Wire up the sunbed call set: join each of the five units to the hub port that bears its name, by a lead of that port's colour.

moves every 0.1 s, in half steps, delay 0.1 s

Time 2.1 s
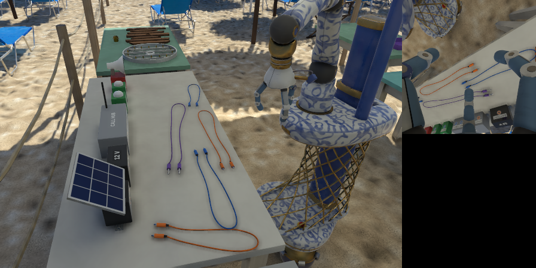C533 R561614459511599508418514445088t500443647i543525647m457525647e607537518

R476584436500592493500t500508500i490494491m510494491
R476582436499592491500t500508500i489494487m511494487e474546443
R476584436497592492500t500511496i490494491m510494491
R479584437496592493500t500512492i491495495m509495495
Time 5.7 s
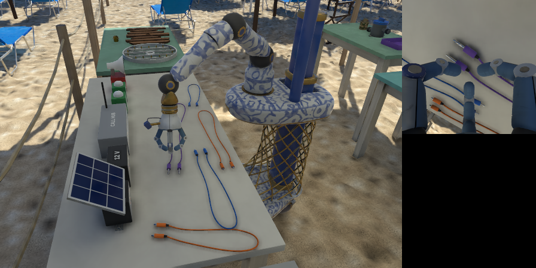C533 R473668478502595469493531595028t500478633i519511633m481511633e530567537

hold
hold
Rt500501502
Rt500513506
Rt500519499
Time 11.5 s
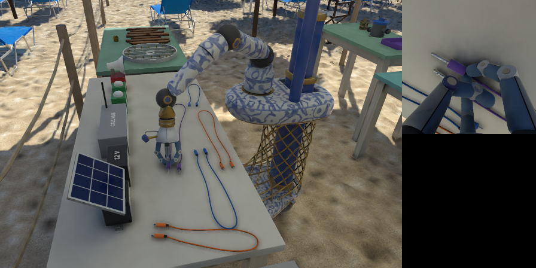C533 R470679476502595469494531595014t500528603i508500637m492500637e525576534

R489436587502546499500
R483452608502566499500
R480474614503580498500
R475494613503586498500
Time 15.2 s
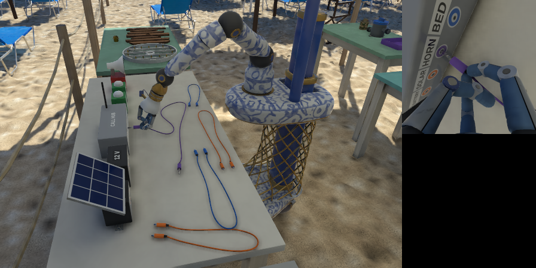C533 R436673530455589491587546517014t500529602i508501637m492500638e527566540

R496498501
R490496499
R490496499
R489496498
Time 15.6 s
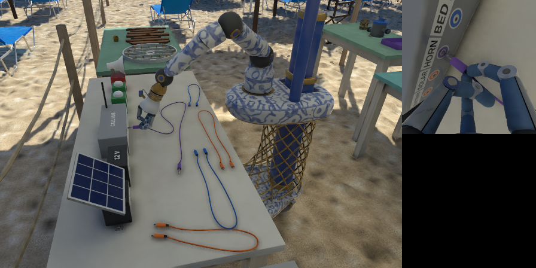C533 R435673530455589491587546517014t500528603i508501637m492501638e527566539

R487498499
R484498498
R483498497
R486500497
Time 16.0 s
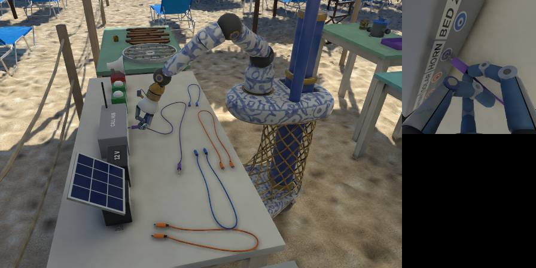C533 R433672530455589491587546517014t500529602i508502638m492502639e526568539

R484498498
R482496498
R481494496
R481494496
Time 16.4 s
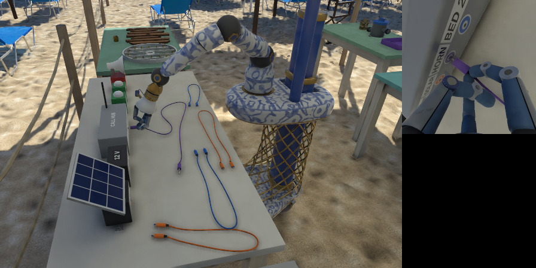C533 R431672529456589491588545517016t500529602i508506638m492505639e525569538

R481494496
R478494496t500500499
R477496494
R479496495
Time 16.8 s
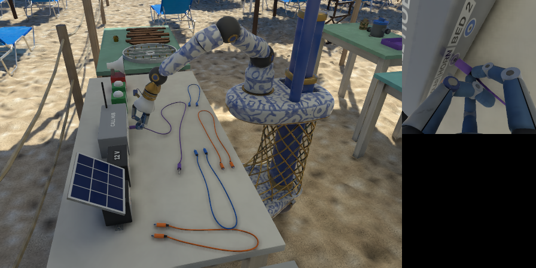C533 R429671529456589491588545517018t500528602i509508639m492508640e524570538

R481494496
R478494496
R478496496
hold
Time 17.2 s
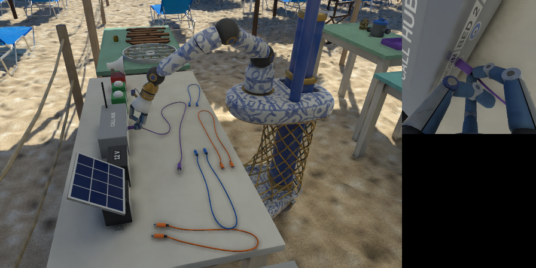C533 R427671529456589491588545517021t500529601i509511639m492510640e523572538

hold
R493498497t500489516i494489492m507492491
R503498501t500467529i498490491m503493489
R508496502501500502500t500459527i503493490m497496488
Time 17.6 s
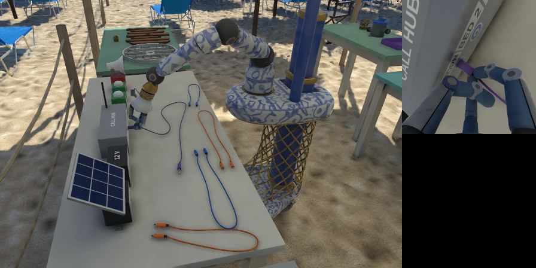C533 R427671529456589491588545517020t500526605i509511639m492511640e523572538

R514490503499500503500t500464515i508499490m491499488
R528484505498500508500i508506496m491503495
R536476507497500514500t500484504i507506502m493504502
R546472500498494508500i504504504m496503505
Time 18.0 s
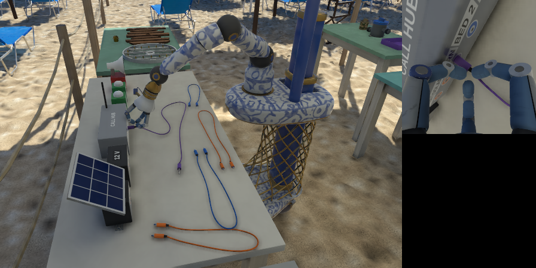C533 R430669529453588491586548516017t500484632i515507629m485507628e526567539

R550468488500482500500t500497500
R563468460503460493500i500501501
R576470434505438489500
R580476418508426490500t500501500
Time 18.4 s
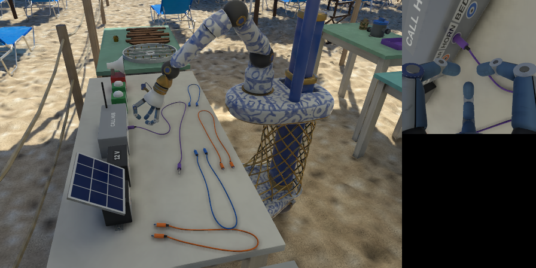C533 R442663526453587484582550529029t500477633i519510632m480510632e532555546

R575486411509422489500
R571496404509420489500
R567502402511420491500
R564514402512420492500
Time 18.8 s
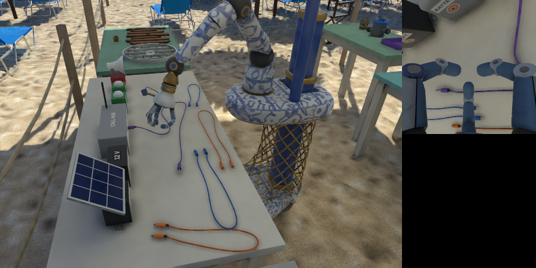C533 R458659507473591468556542572028t500478633i519511632m480510633e534551550

R563526400511422495500
R555542406509432496500
R545554417508444497500
R529554442504464499500
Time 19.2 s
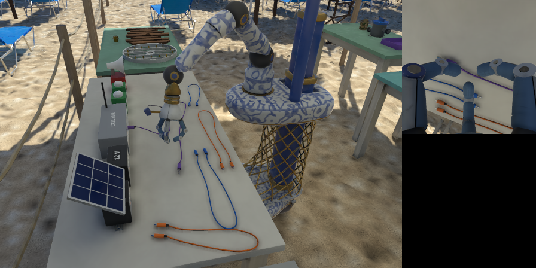C533 R472665486495594468510533594028t500478633i519511632m480510633e532559542

R513544469502482499500
R505526489
hold
hold
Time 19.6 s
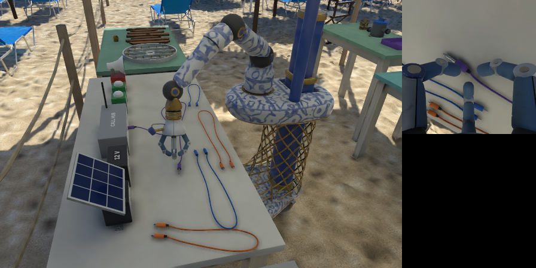C533 R476674477502595470493530595028t500478633i519511632m480510633e529568537

hold
hold
Rt500506503
Rt500514505
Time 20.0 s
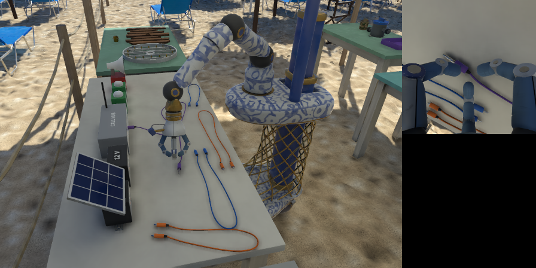C533 R476674478501595470493530595028t500478633i519511632m480510633e529568537

Rt500521497
Rt500526484
Rt500526481
Rt500523479
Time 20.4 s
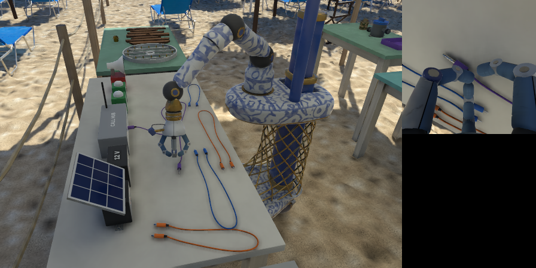C533 R476674478501595470493530595016t500505626i519511632m480510633e529568537

Rt500519479
Rt500512485
hold
hold
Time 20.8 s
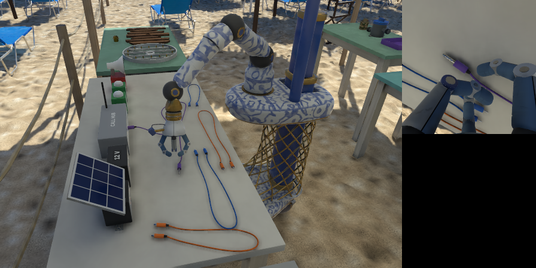C533 R476674478501595470493530595031t500527603i519511632m480510633e529568537

R511506498t500501500
R519514497
R521518498499500498500
R514520500
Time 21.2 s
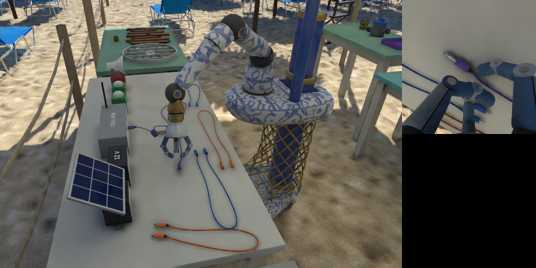C533 R479676477501595469493531595032t500528603i519511632m480510633e529568536

R507514500
hold
hold
hold
R499500498
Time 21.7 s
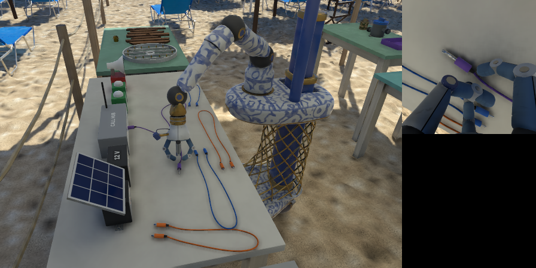C533 R481679477502595469494531595032t500529603i519511632m480510633e529568536

R501504497
R501508497
R499510496
R499510496
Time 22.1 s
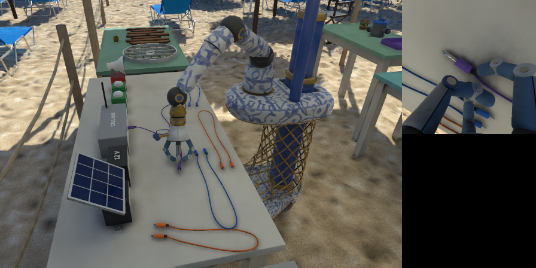C533 R481679477502595469494531595032t500529603i519511632m480510633e529569536

R501508497
R502508499
R502508499
R500508500
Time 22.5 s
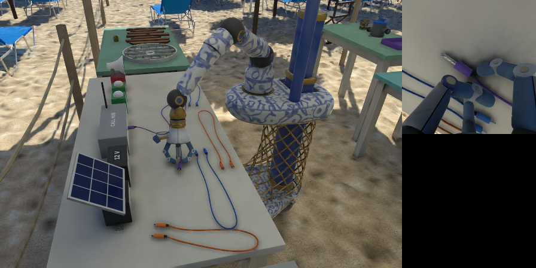C533 R480681476502595469494531595032t500529603i519511632m480510633e528571535

R500508500
R500510500
R500510500
R500498500m500501501
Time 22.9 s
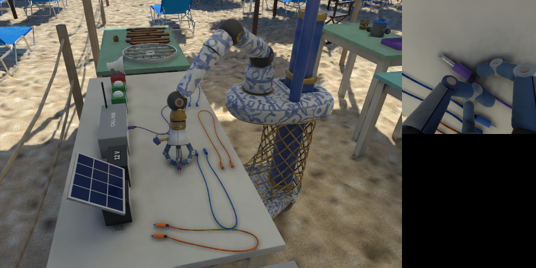C533 R481683476502595469494531595032t500529603i519511632m481510632e528571535

hold
hold
hold
hold
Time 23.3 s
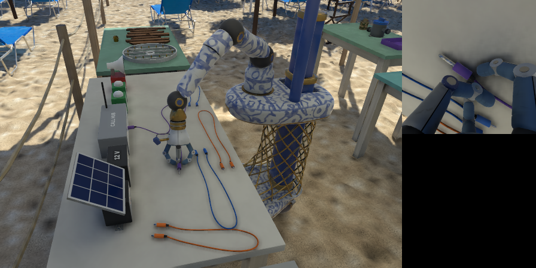C533 R481683476502595469494531595032t500528603i519511632m481511633e528571535

hold
R500498500
R500496500
hold
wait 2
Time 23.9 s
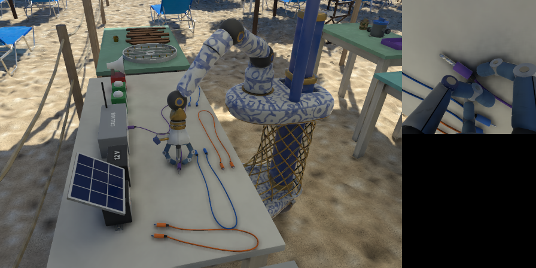C533 R481682476502595469494531595032t500529603i519511632m481511633e528571535

Ri490495503m510495503
hold
Ri490494502m510494501
Ri488493497m512493499
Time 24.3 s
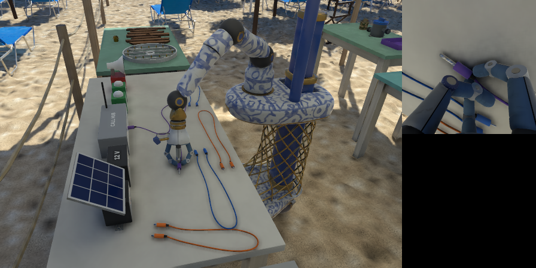C533 R481682476502595469494531595021t500528603i512507636m488507636e528571535

Ri487492494m512493496
Ri486493492m514493494
Rt500500499i486495492m515495492
Ri486498493
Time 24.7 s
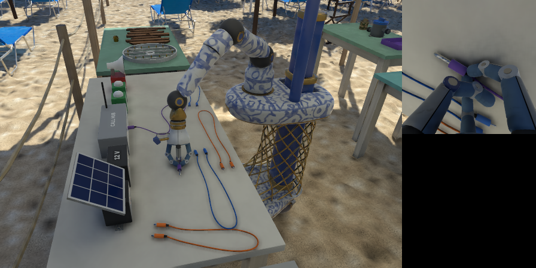C533 R481682476502595469494531595014t500528603i508500636m492501637e528571535

Rm514498492
Ri486499492
hold
hold
R497480514
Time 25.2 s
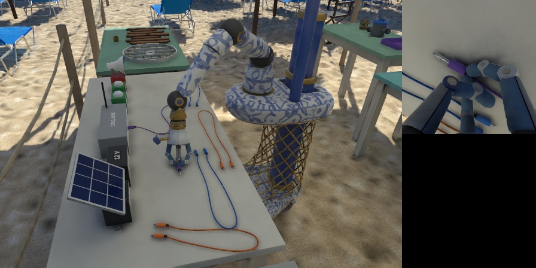C533 R481682476502595469494531595014t500529602i508500637m492500638e528571535

R491460533
R480450571500506500500
R472454605500512500500
R468464625500518500500
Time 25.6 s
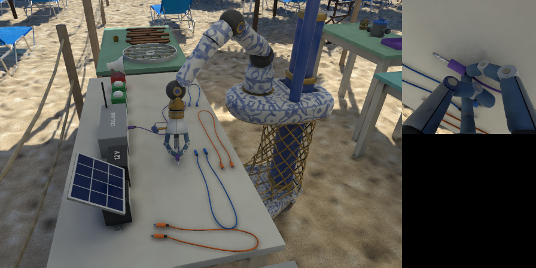C533 R478675486501595469496531595014t500528602i508500637m492500638e528564540

R467474630500524500500
R466482632501528497500
R464486633501530497500
R464492633502530499500
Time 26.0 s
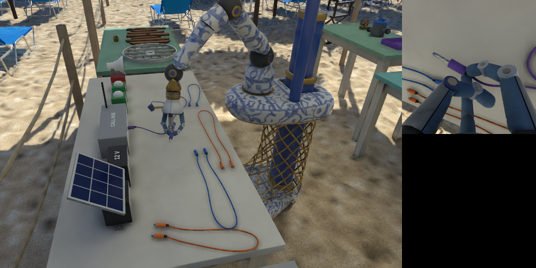C533 R470669514495595468514532594014t500528602i508500637m492500638e527553554

R463494631502530499500
R463496631502532499500
R463498631500532500500
R463498631501532502500
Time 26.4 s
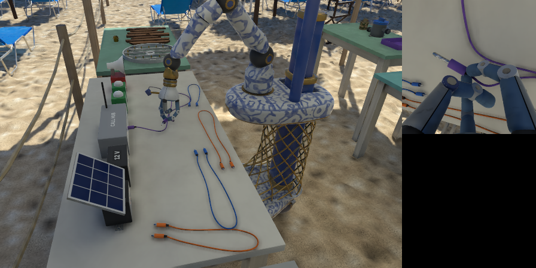C533 R462668542489595470535532588014t500529602i508500637m492500638e524549566

R463500631502534499500
R462502629502534499500
R462504629500532500500
R460502630501534502500
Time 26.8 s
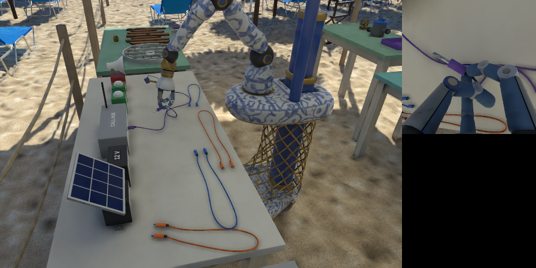C533 R454668570482595474556532577014t500528602i508500637m492500638e520548576

R459504629501534502500
R458506627502534499500
R456506628502534499500
R455508627501534502500
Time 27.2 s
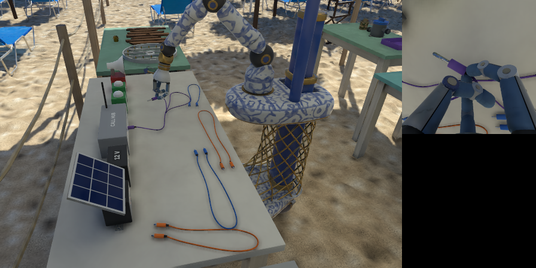C533 R444669598477595479573531560014t500529602i508500637m492500638e513552586

R455508627501532502500
R452508626501532502500
R451510624501532502500
R447512622501532502500
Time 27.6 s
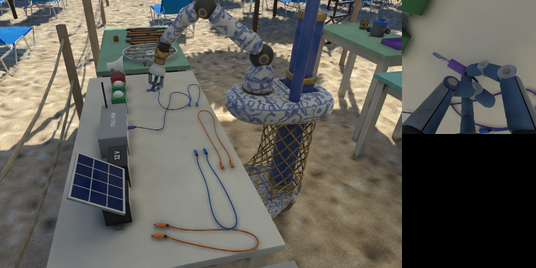C533 R434671625472595486586531541014t500528602i508500637m492500638e505560595

R443512620501530502500
R437514610501526502500
R434516595501520502500
R440516565501512502500
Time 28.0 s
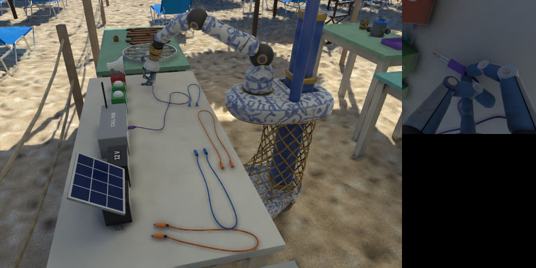C533 R422674650470595492592531523014t500528602i508500637m492500638e496575607

R452512532
R472506509
R488500501
hold
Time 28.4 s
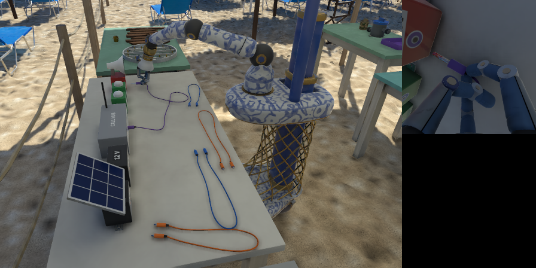C533 R413677657470595493593531520014t500528602i508500637m492500638e493589615

hold
R493496500
R485492503499500503500
R481492503
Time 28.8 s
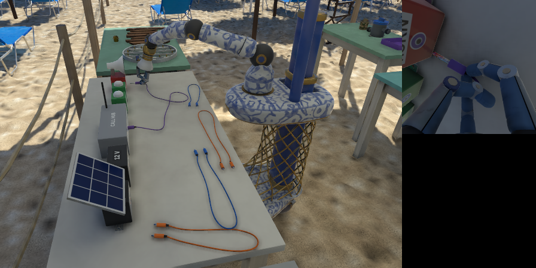C533 R412676657469595493593532520014t500528602i508500637m492500638e493589615

R479494502501500502500
R480498499
R483498497
R488500496
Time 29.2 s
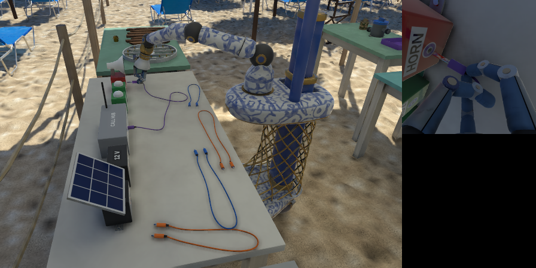C533 R408675657468595493593532520014t500529602i508500637m492500638e492593616

R491500497
R493498497499500503500
R494496499499500506500
R494492499498500511500
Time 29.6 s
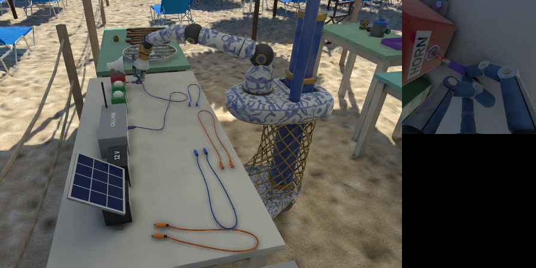C533 R407675657468594493592533520014t500528602i508501637m492502638e492594617

R496488498496500515500
R498488497495500518500
R498490497497500517500e508470494
R498492497498500511500
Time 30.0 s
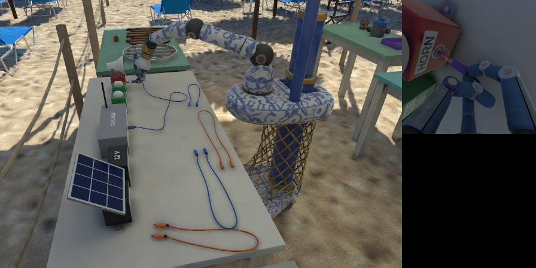C533 R407673657458590491588543519015t500528602i509502638m492503639e493589617

Rt500500501
hold
hold
hold
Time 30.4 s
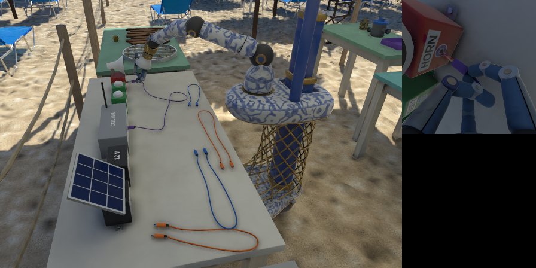C533 R407672657455589490587546518015t500529603i509502638m491503639e494586616

hold
Rt500500499
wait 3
R493498497
R491498497
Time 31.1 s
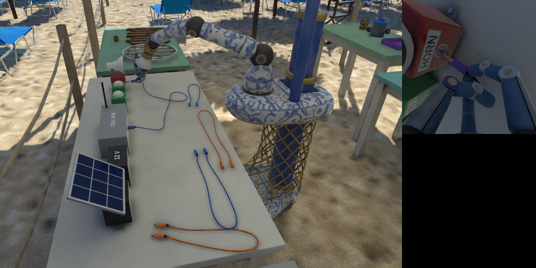C533 R407672657455589490587546518015t500529602i509502638m491503639e494586616

R489500495
R489500495
hold
R492498496
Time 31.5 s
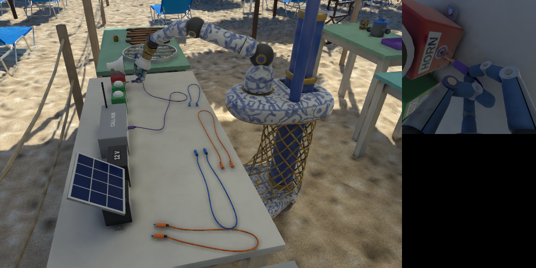C533 R406672657455589491587546518016t500528602i509504638m491505639e494587617

hold
hold
R498498497
R506500498
R514500500
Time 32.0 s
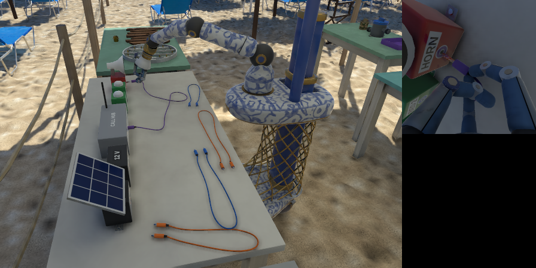C533 R406672657455589490587546518016t500529602i509503638m491504639e494587617

R524500503
R523500506
hold
hold
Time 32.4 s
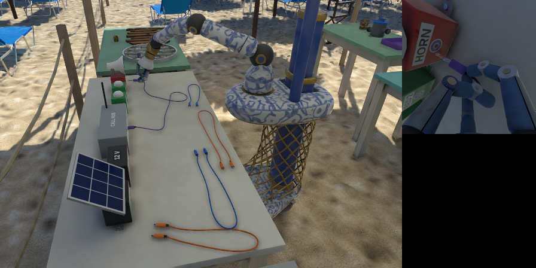C533 R410672658455589490587546518014t500529602i508500637m491501638e495583616

hold
hold
R498504501502504499500
R496508501502510499500
R493508500500510500500
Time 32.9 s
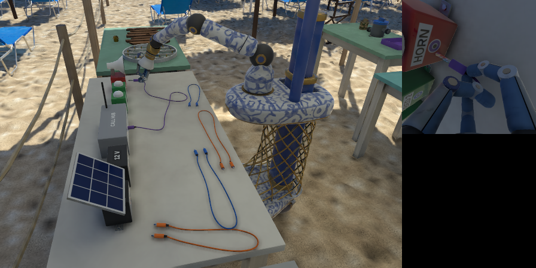C533 R410673658455589491587546518014t500528602i508500637m491501638e495583616

R493506500499508498500
R490504499
R486502497500502500500
R488500496
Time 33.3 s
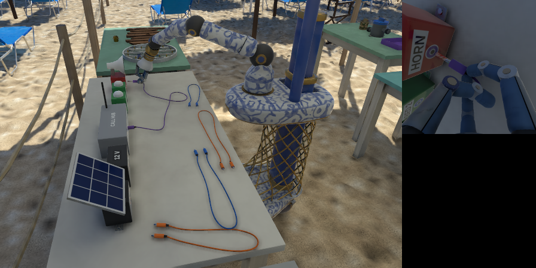C533 R408674658456589494588545512014t500529602i508500637m491501638e494585615

R491498497
hold
R497498499
R497494499
